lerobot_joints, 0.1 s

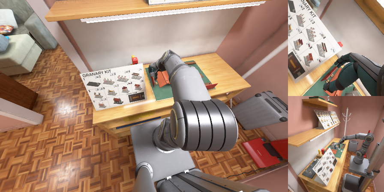R joints 33 -16 18 129 34 36 -47, 420 -28 261, 1 0 -100, 98 17 1, 59, tips 13 3 104, 18 75 105, 4 75 105. Torso joints 576. Base. Head -15 58. Camera 5 141 714, 51 -14 -85, -26 -97 0
{"j1.pos": 33.4, "j2.pos": -16.2, "j3.pos": 18.0, "j4.pos": 128.6, "j5.pos": 34.1, "j6.pos": 36.2, "j7.pos": -47.1, "grip.pos": 73, "thumb_x.pos": 13.2, "thumb_y.pos": 3.2, "thumb_z.pos": 104.4, "index_x.pos": 17.8, "index_y.pos": 74.8, "index_z.pos": 105.3, "middle_x.pos": 3.6, "middle_y.pos": 75.2, "middle_z.pos": 105.0, "t1.pos": 576.4, "forward.pos": 0.0, "left.pos": 0.0, "turn_left.pos": 0.0, "pan.pos": -15.0, "tilt.pos": 57.9}

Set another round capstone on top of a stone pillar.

{"j1.pos": 35.3, "j2.pos": -10.8, "j3.pos": 10.1, "j4.pos": 131.7, "j5.pos": 38.2, "j6.pos": 30.8, "j7.pos": -57.3, "grip.pos": 74, "thumb_x.pos": 13.2, "thumb_y.pos": 3.4, "thumb_z.pos": 104.4, "index_x.pos": 17.7, "index_y.pos": 74.6, "index_z.pos": 105.2, "middle_x.pos": 3.6, "middle_y.pos": 75.3, "middle_z.pos": 105.0, "t1.pos": 576.4, "forward.pos": 0.1, "left.pos": -0.2, "turn_left.pos": 0.0, "pan.pos": -15.0, "tilt.pos": 57.9}
